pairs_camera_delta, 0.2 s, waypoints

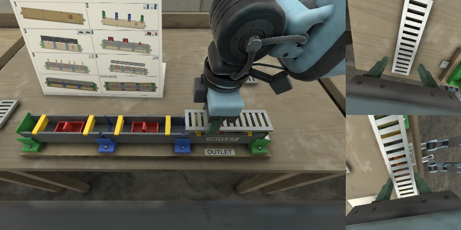R 84 9 355, 1 56 83, -1 83 -56, 55. L -551 50 416, -1 57 82, 100 1 0, 80. Base. Head 0 56. Camera 417, 0 -56 -83

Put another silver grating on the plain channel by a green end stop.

R: position x=-1 y=+2 z=+12 rotation rx=+0.2 ry=+0.0 rz=+0.3 grip=-10 | L: position x=+1 y=+12 z=+21 rotation rx=+0.5 ry=+0.1 rz=-0.7 grip=-32 | head pan=-0.2 tilt=+0.0
